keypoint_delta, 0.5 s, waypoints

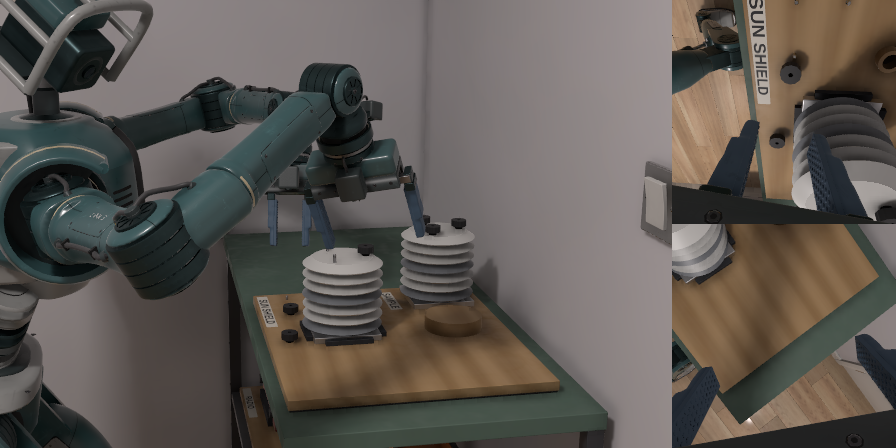R 49 341 1270, 26 92 30, 95 -20 -23, 110. L -73 437 1583, -1 95 -32, 100 -1 -3, 40. Base. Camera 582, 0 25 97, 100 0 0

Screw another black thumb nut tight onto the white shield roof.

R500500500500500500500500500 L501609501500500500500499497 B500500500
